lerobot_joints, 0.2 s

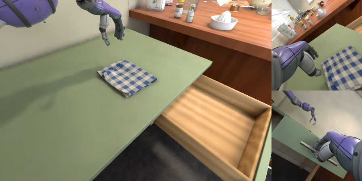R joints 103 93 -123 81 27 72 35, 370 -419 720, 45 54 -71, 45 54 71, 0, tips 16 40 123, 27 51 124, 5 49 124, -13 53 122. L joints 131 39 -78 76 90 -66 -1, 671 139 947, 3 -2 -100, -79 62 -4, 45, tips 15 -17 124, 21 -77 125, 4 -77 125, -13 -78 122. Torso joints 266. Base. Head 6 46. Camera 209 8 1149, 69 7 -72, 10 -100 0
{"right_j1.pos": 102.9, "right_j2.pos": 93.0, "right_j3.pos": -123.1, "right_j4.pos": 81.2, "right_j5.pos": 26.7, "right_j6.pos": 72.3, "right_j7.pos": 34.5, "right_grip.pos": 0, "right_thumb_x.pos": 16.0, "right_thumb_y.pos": 39.9, "right_thumb_z.pos": 122.6, "right_index_x.pos": 26.7, "right_index_y.pos": 51.0, "right_index_z.pos": 124.4, "right_middle_x.pos": 4.9, "right_middle_y.pos": 49.4, "right_middle_z.pos": 124.0, "right_ring_x.pos": -13.0, "right_ring_y.pos": 52.7, "right_ring_z.pos": 121.8, "left_j1.pos": 130.9, "left_j2.pos": 38.7, "left_j3.pos": -77.8, "left_j4.pos": 76.0, "left_j5.pos": 90.3, "left_j6.pos": -66.4, "left_j7.pos": -0.6, "left_grip.pos": 47, "left_thumb_x.pos": 15.3, "left_thumb_y.pos": -16.5, "left_thumb_z.pos": 124.0, "left_index_x.pos": 21.4, "left_index_y.pos": -76.7, "left_index_z.pos": 124.9, "left_middle_x.pos": 3.6, "left_middle_y.pos": -76.9, "left_middle_z.pos": 125.1, "left_ring_x.pos": -12.7, "left_ring_y.pos": -77.6, "left_ring_z.pos": 121.7, "t1.pos": 266.1, "forward.pos": 0.0, "left.pos": 0.0, "turn_left.pos": 0.0, "pan.pos": 5.7, "tilt.pos": 45.9}

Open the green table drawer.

{"right_j1.pos": 102.8, "right_j2.pos": 94.1, "right_j3.pos": -122.9, "right_j4.pos": 80.4, "right_j5.pos": 26.1, "right_j6.pos": 73.9, "right_j7.pos": 35.0, "right_grip.pos": 0, "right_thumb_x.pos": 18.3, "right_thumb_y.pos": 66.0, "right_thumb_z.pos": 109.5, "right_index_x.pos": 19.7, "right_index_y.pos": 35.7, "right_index_z.pos": 116.7, "right_middle_x.pos": 5.0, "right_middle_y.pos": 43.1, "right_middle_z.pos": 120.3, "right_ring_x.pos": -12.0, "right_ring_y.pos": 47.0, "right_ring_z.pos": 119.2, "left_j1.pos": 130.9, "left_j2.pos": 38.9, "left_j3.pos": -77.8, "left_j4.pos": 76.4, "left_j5.pos": 90.2, "left_j6.pos": -66.4, "left_j7.pos": -0.4, "left_grip.pos": 47, "left_thumb_x.pos": 15.5, "left_thumb_y.pos": -16.3, "left_thumb_z.pos": 124.0, "left_index_x.pos": 21.4, "left_index_y.pos": -76.2, "left_index_z.pos": 124.9, "left_middle_x.pos": 3.7, "left_middle_y.pos": -76.3, "left_middle_z.pos": 125.0, "left_ring_x.pos": -12.6, "left_ring_y.pos": -77.8, "left_ring_z.pos": 121.7, "t1.pos": 266.3, "forward.pos": 0.0, "left.pos": 0.0, "turn_left.pos": 0.0, "pan.pos": 5.6, "tilt.pos": 45.8}
